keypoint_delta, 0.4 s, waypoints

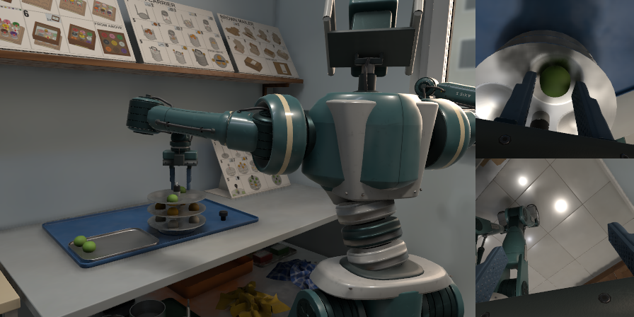R 602 148 1190, 0 100 0, 97 0 26, 110. L -186 282 1205, 0 100 0, 100 0 2, 40. Base. Camera 419, 0 15 99, 100 -2 0

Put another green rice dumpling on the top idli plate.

R500500500 L470448465505500498496500504
